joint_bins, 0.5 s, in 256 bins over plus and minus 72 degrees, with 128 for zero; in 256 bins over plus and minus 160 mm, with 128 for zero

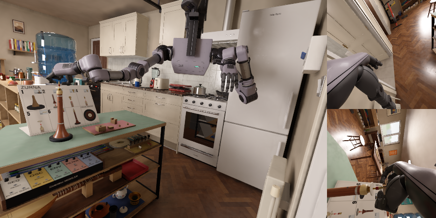R joints 56 16 30 -58 -67 36, 644 -611 299, -33 -65 -69, 71 -65 27, 11, tips 16 28 108, 22 64 109, 5 43 74, -11 40 66, -27 38 60. L joints 22 33 138 -144 115 -153, 403 224 341, 0 0 -100, -100 0 0, 96, tips 15 12 123, 26 -105 124, 5 -106 125, -16 -106 122, -40 -102 103. Torso joints 649. Base. Camera 1332 107 377, -96 -21 -20, -23 97 8

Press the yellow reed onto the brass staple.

116 131 164 155 120 83 27 128 128 128 128 128 128 128 128 128 128 128 128 128 128 128 128 128 128 128 128 128 255 128 128 128 128 128 128 128 128 128 128 128 128 128 128 128 128 128 128 128
